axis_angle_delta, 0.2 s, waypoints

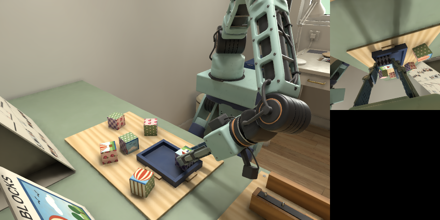R 469 170 60, 0 -71 -70, 100 -1 0, 44. Base. Camera 860 475 453, -62 -64 -46, -71 71 -2

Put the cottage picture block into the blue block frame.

position: 0.0 0.0 -0.2; gripper: 5.5
base: 0.0 0.0 0.0
